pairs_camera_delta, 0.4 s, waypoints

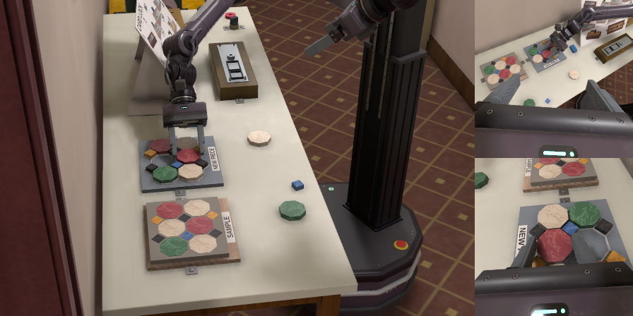R -123 -18 1834, 12 95 -29, -99 8 -12, 57. L 177 -250 1538, -66 37 66, 44 -52 73, 110. Base. Camera 1920, 0 -82 -57

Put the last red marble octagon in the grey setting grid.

R: position x=-1 y=+3 z=+2 rotation rx=+0.0 ry=+0.0 rz=+0.1 grip=+15 | L: position x=+0 y=+0 z=+0 rotation rx=-0.1 ry=+0.0 rz=+0.0 | base forward=+0 left=+0 turn_left=+0.0
